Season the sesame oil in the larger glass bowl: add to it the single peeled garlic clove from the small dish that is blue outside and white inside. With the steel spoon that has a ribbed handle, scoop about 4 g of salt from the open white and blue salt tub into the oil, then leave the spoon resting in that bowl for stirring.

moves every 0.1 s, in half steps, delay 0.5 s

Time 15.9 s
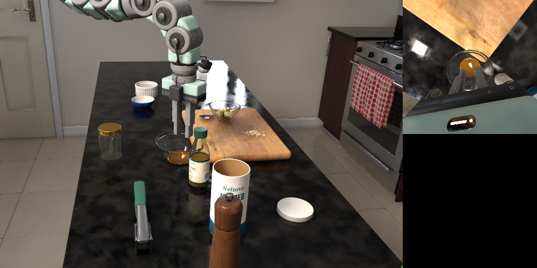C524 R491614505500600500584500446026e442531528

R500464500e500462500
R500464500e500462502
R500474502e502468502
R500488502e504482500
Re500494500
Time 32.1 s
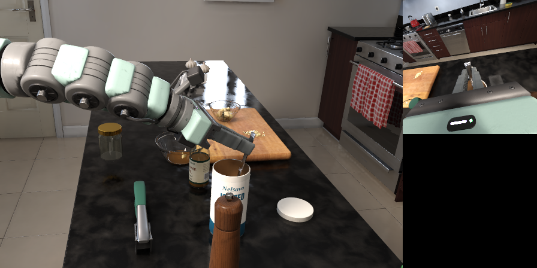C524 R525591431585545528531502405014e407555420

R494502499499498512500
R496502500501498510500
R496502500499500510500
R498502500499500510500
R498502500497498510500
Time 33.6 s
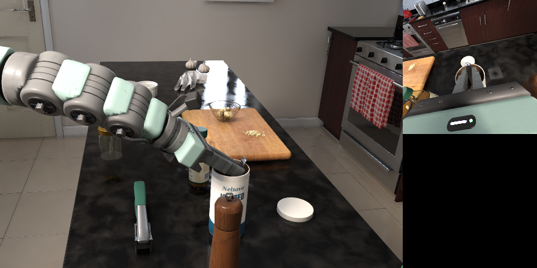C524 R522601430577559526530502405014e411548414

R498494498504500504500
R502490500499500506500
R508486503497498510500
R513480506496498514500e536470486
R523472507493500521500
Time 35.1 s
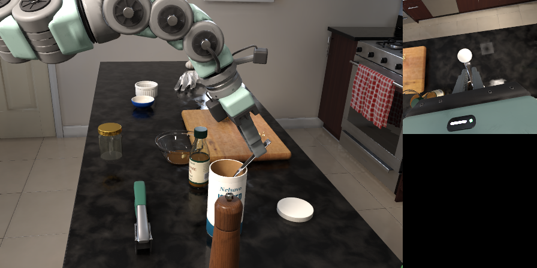C524 R534590433538592511530499405014e457526415

R517484512491500527500
R513478510492498519500
R511480509494498513500e552454558
R504490504497498508500e530468536
Re512484518
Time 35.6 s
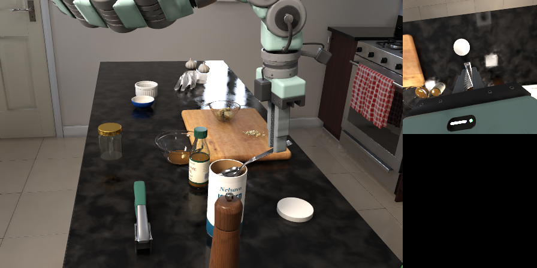C524 R543589435500600500530500404014e488515439

hold
hold
hold
hold
R497500512500502500500
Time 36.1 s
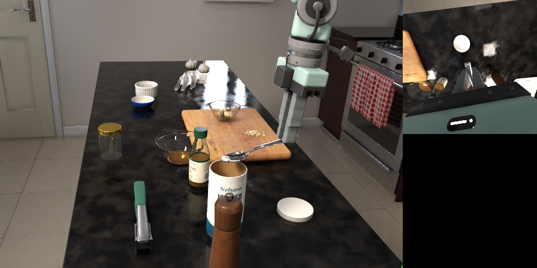C524 R545586437490599497530500405014e500505452

R493500525500504500500e493494521
R485500547500506500500e489486543
R478498564500508500500e478490550
R473496579498510500500e467506540
R472494589498514500500e462520518
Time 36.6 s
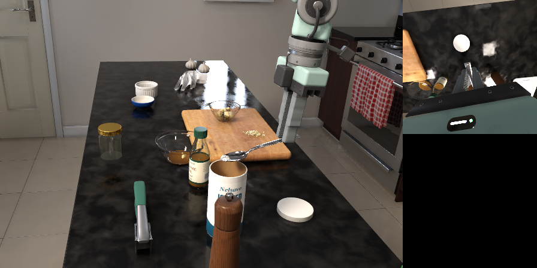C524 R545586438490599497530500405014e499506452

R469496595500514500500e466528496
R465500597502514502500e478534485
R465500597504514502500e487530492
R467498597504514502500
R467504593504514502500
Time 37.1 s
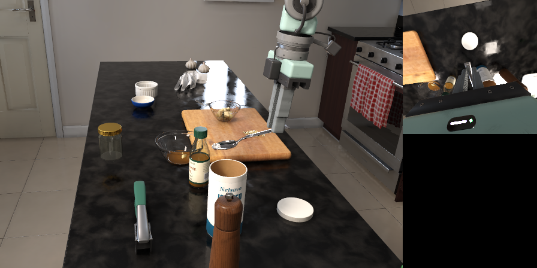C524 R540585453490599497523499403014e492506461

R470512589502512500500
R474530582502512500500
R477546574502510500500
R479562560502508498500
R480568550501508494500
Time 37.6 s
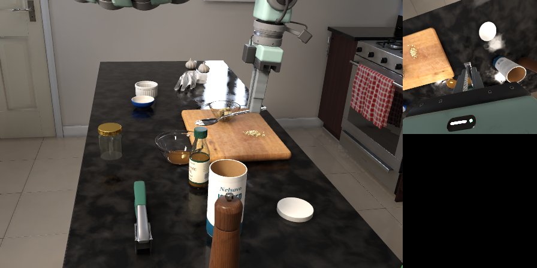C524 R530585480489599498510499400014e487512462

R481558538500506486500
R480540530499504476500
R480516518500502466500
R477500507500502462500e437514432
R472490501501500456500
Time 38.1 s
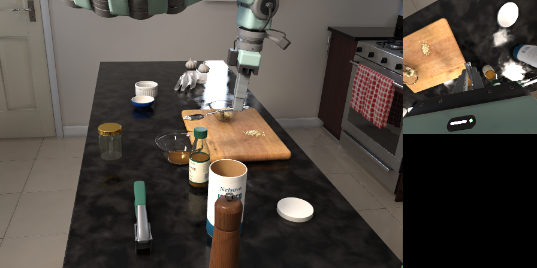C524 R524596497490599500501500400014e484521472

R464486500500498452500
R456488501502498452500e411528447
R457490503501498454500e405548465
R468488502500500462500e420544481
R480490502501500474500e447528490
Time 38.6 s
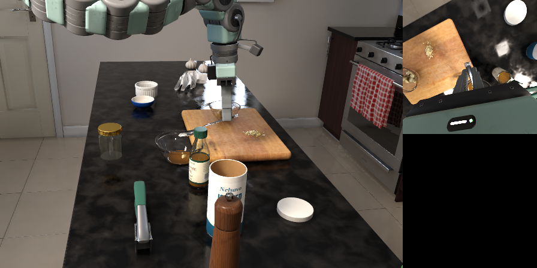C524 R519601502521598498498498400014e469528460

R500492498500500496500e486510498
R514494500500500516500
R532490498500500532500
R535488494499500540500
R538474486501498540500e585456516
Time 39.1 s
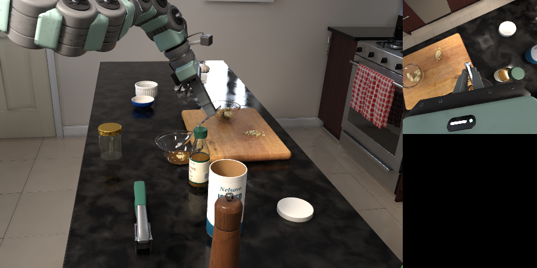C524 R509598503553585499498500400014e449536452

R531458473500496534500e577440497
R529438455499494522500e557438476
R525424444499492512500
R526424429500492504500
R528436419500490502500
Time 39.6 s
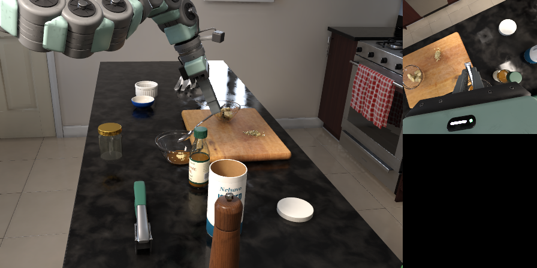C524 R515596502534594499499500400014e463531456

R531456407498488502500
R534474399498486502500
R535492393498486502500
R537500390500486500500
R537504386500486500500e498502447
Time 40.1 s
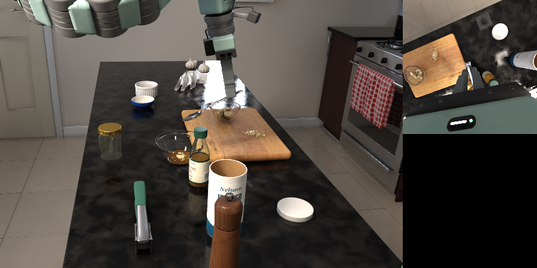C524 R522579488520598501505500400014e472517445

R537504386498484500500e501504456
R534504395498486500500
R529504407498488500500
R522502428498492500500
R517500454498494500500
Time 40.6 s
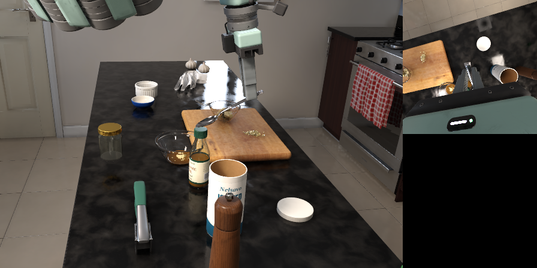C524 R533575458518598504520501402014e472513430

R509500477
hold
R500500498498500500500
hold
hold
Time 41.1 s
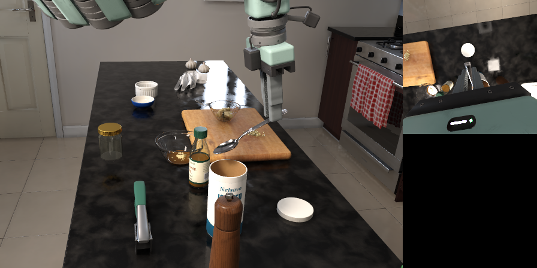C524 R539575437517598506529501404014e474512423

R493496495507500479500
R481494490513500459500
R463500490515500453500e356546423
R466502496517498454500e357568449
R466512496517498454500e356584475
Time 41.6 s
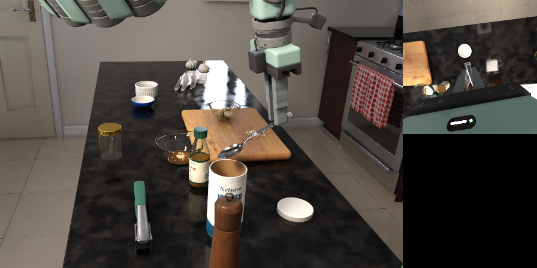C524 R540575436517598505530500405014e475512423

R469522492518500452500
R466532494518500452500
R463538492516500451500
R465548490513500457500
R471556487508500463500
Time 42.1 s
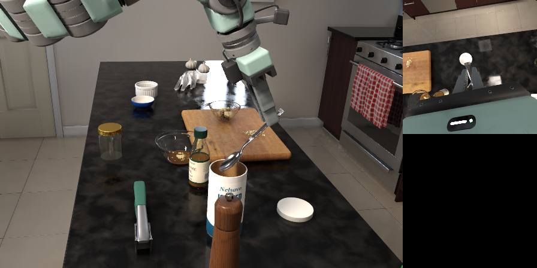C524 R534575433549586514530499405014e443525409

R477560487504502466500
R474566485504502468500
R481562492503502478500
R488554497499502490500
R496534500496502502500
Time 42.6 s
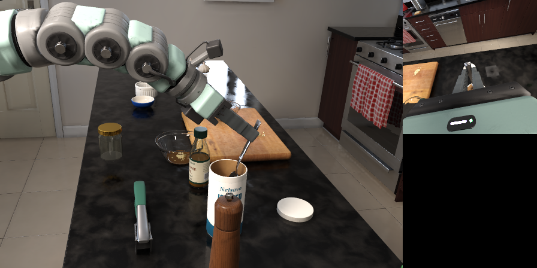C524 R526584432577558525531500405014e412543413

R494516499495500507500
R496502500495500509500
R496502500495500509500
R496502500495500509500
R498502498495500509500
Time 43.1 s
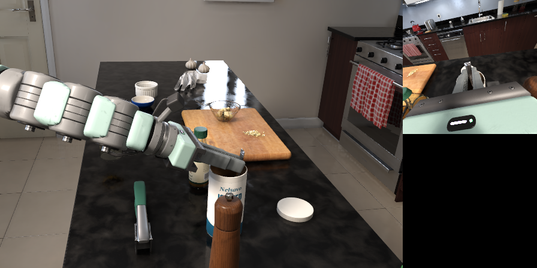C524 R522599430588541525529496405014e404559424

R498500498495502509500
R500500498497502510500e510476481
R500500500497500510500
R500500500499500510500
R500502502501500510500
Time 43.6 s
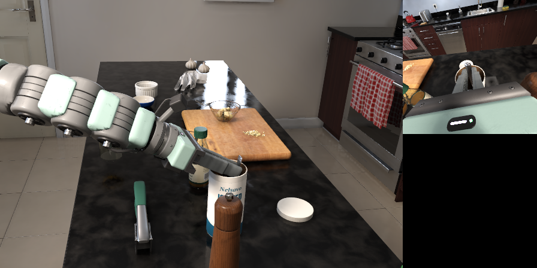C524 R521601430583551523530494405014e405553418

R500502500503500510500
R500502500505500513500
R500504500505500513500
R498502500505500511500
R494502501505500507500
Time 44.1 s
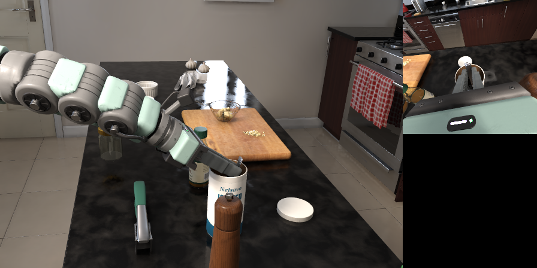C524 R521601429579558521529494405014e408548415

R494500501502500504500
R496496498496500504500
R500494498494500503500
R502492500498500504500
R506486503499500508500
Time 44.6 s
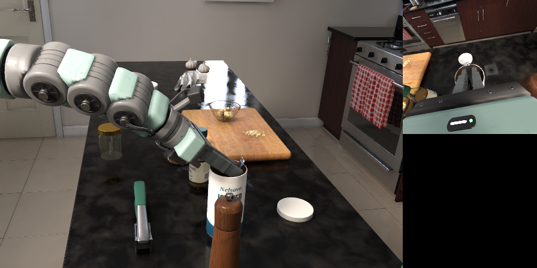C524 R521601430573564523530501404014e411547414

R512480503498500514500
R523472507493498521500
R533462510491498529500
R539462511490500537500
R543464511487500545500e645436501
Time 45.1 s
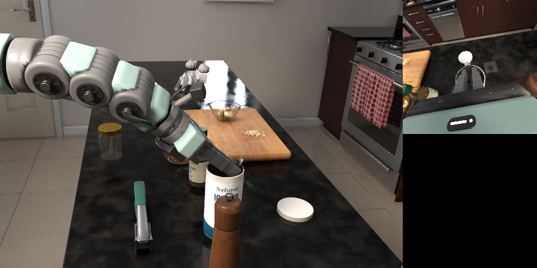C524 R520600430571567522529500404014e413544413

R545474511484500552500e673430520
R549484512481500558500
R544494517481500556500
R534500518484500549500
R527504513485500541500
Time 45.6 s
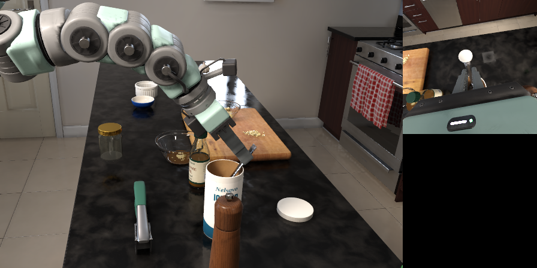C524 R527592432553583517530500405014e438533411

R527500511486500537500
R523490513488500531500
R516480514491500525500
R511480509494500519500
R509484509495498511500e548460554
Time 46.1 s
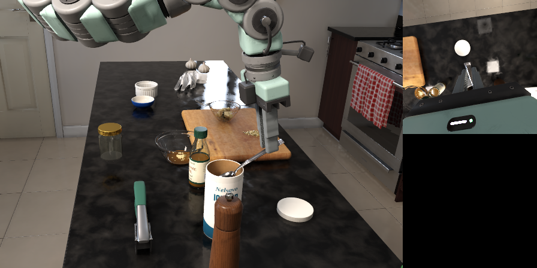C524 R539590434508600503530500404014e479520429

R504490504497498506500e523474529
hold
hold
hold
hold
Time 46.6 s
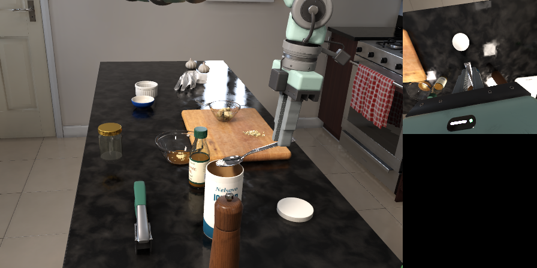C524 R543586436488599496529500404014e499507450

hold
hold
R502500502
hold
hold
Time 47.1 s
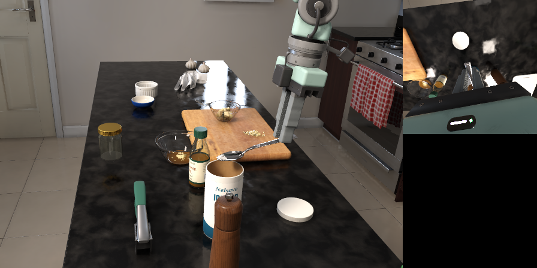C524 R543586437487599496529500404014e500506451

hold
R497498510500502498500e491496509
R493494523500508496500e482494516
R487490545501516494500e465496520
R483484560501522490500e448502510
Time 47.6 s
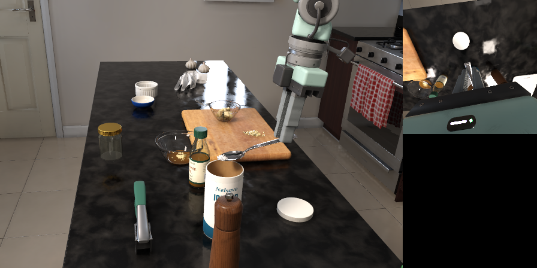C524 R543586437487599496529500404014e500506452

R482482564501522490500e446506496
R485480561501522490500e457512471
R485484563503522492500e466518460
R475490574505524493500e470520462
R468492585507528495500e481526474
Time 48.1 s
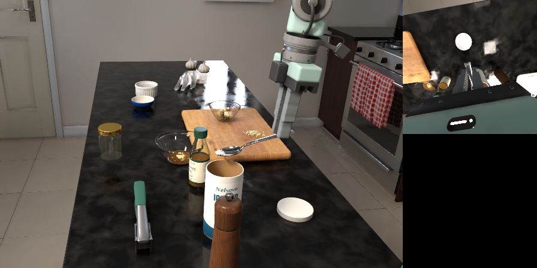C524 R541583446492600498519499402014e493505455

R461498590508530499500
R461506590508532501500
R462524584507530505500
R465542574505526507500
R469562561503522508500
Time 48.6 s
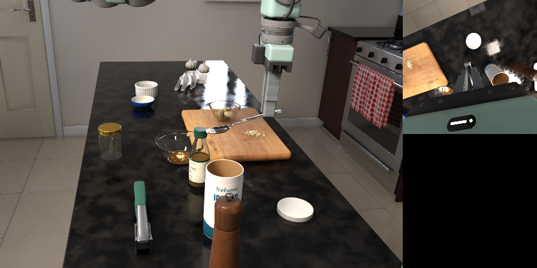C524 R535579464500600499498499400014e484509448

R470578551501518510500
R471576539497514506500
R472566531496510498500
R473544521492508483500
R476520517487504470500
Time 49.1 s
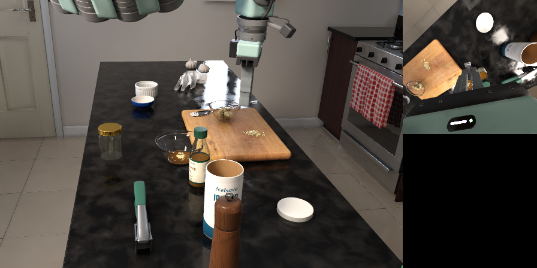C524 R526586483497600503475503403014e482517454

R472500515485502460500
R468488514483500454500e429518486
R464486514481500452500e426522497
R462486518481500454500
R466486514485500460500
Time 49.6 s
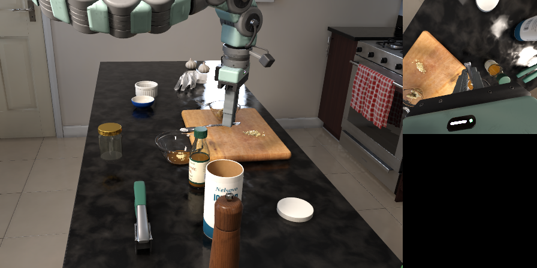C524 R519602492501600499465500406014e474527458

R475488511490500469500e456520515
R490492503495500487500
R506494499501500506500
R523494491509500523500
R532492488514500536500
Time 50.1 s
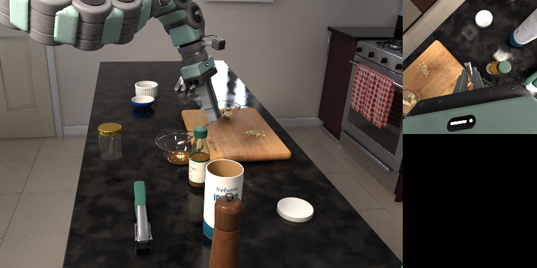C524 R510599496542589484464499407014e456532458

R539478480516498536500
R539460476515494530500e558456470
R536440464510490517500e545448459
R537420456505486505500e530446451
R535414446500482496500e517446444
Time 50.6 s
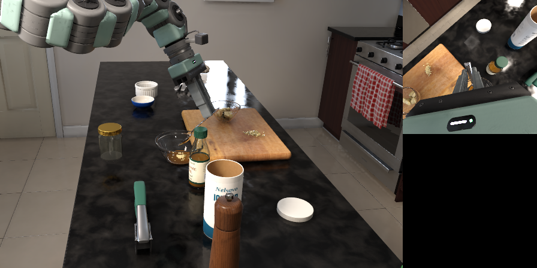C524 R511597495537592485464499407014e459532457

R540416434499480492500
R539436420497476492500
R543456408495470493500e493480435
R540482398494468499500e491492437
R539500392494466501500e493504443
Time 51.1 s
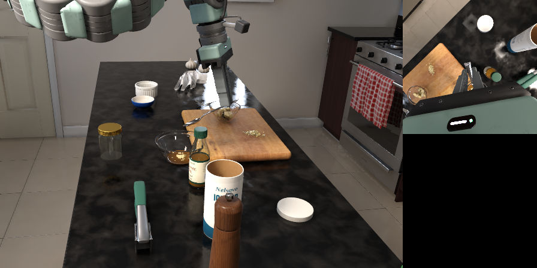C524 R520582487525597496473503404014e469519446

R533510391493466505500e498506449
R528516395495466509500e509498459
R525516406496468514500
R520516418496472514500
R511512439497480510500
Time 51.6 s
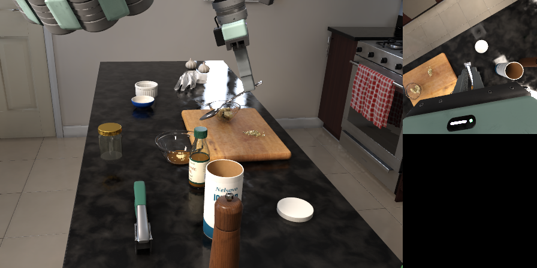C524 R531570464529596500498501400014e468513429

R507510460497488508500
R504504480498494504500
hold
R500500500498498500500
hold
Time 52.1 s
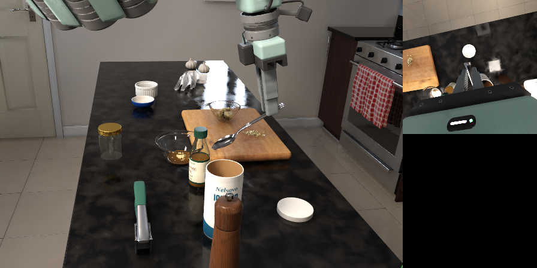C524 R538575438518598505527501404014e472512422

hold
R493494493507500479500
R481492490513500459500
R461500487516500451500
R462504496518500452500e347558444
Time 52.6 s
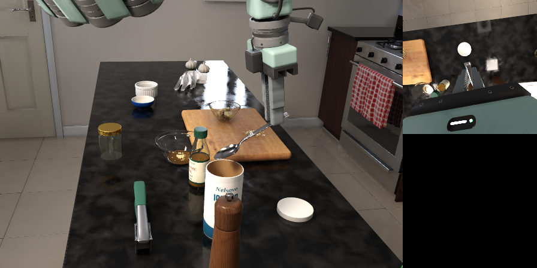C524 R538575436516599505530500405014e474512422

R460518493517500458500e358578473
R464530494517500462500e372582495
R467538490512500463500
R465544490512500465500
R467550490511500471500
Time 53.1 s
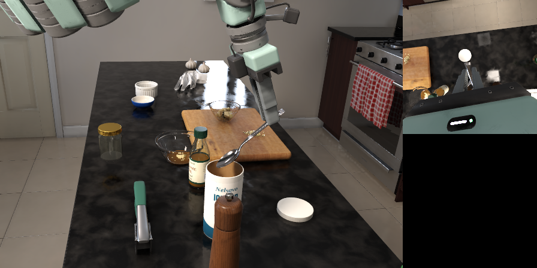C524 R534574433541590511530498404014e448519409

R469558490513500475500
R469562488513502477500
R469564488512502481500
R479558492510504487500
R490548497
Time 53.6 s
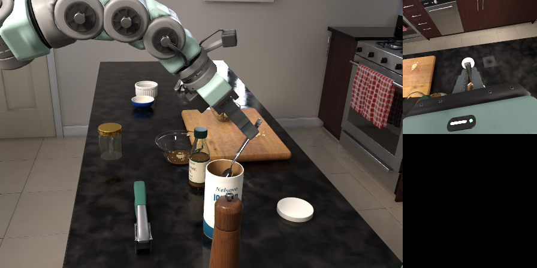C524 R525583432567571521530500405014e419536409

R494534499498500504500
R498516500493498511500
R500506500488500513500
R500504500487500511500
R498502498489500507500
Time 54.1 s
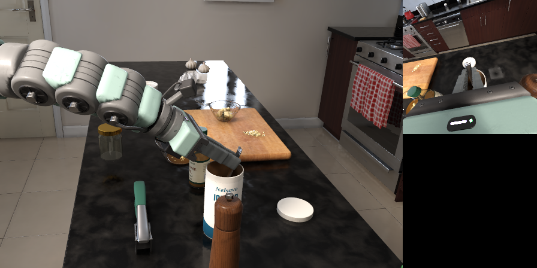C524 R519599430578556527529505405014e407550416

R496500496494500503500
R494498497500500504500e501488492
R496498500503500506500e505488491
R500494500501500506500
R502490500499500506500
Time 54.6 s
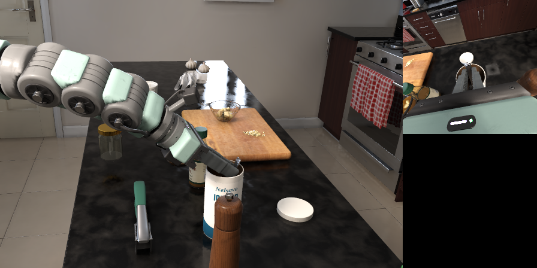C524 R519601430573564522530499405014e410546414

R508484501497500508500
R513478506496500514500
R523472511493498521500
R533464510491498529500
R539462509489500539500
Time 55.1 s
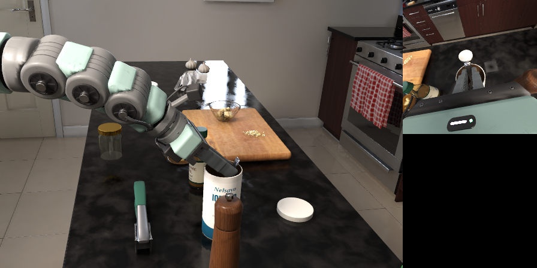C524 R518600429570568522530500404014e411543412

R543464509487500545500e651440501
R547474511484500552500e676438525
R549484512481502558500e693438557
R544492517481500556500
R536498518484500549500
